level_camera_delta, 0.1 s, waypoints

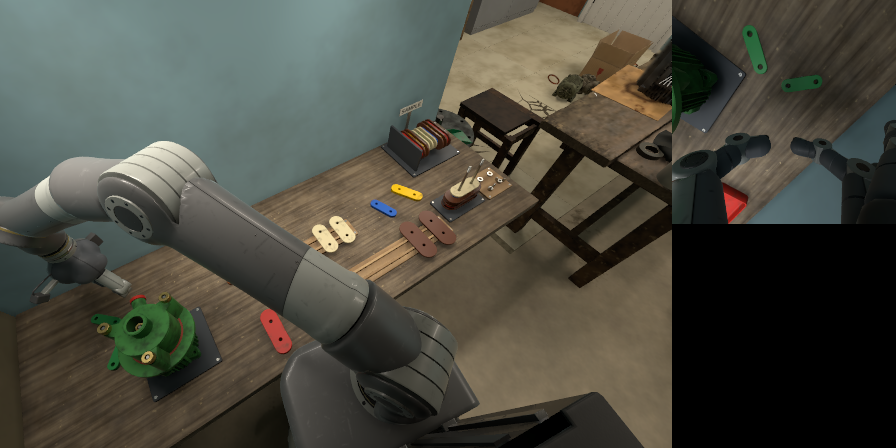R -565 736 326, -1 100 0, -93 -1 36, 23, tips 0 -28 158, 30 125 157, 0 18 160, -30 124 157. Base. Head -23 55. Camera 853, 0 82 57, 100 0 0

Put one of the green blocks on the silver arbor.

R500500500500499500489t500506500i500500500m500494500r500500500 B500500500 E503498
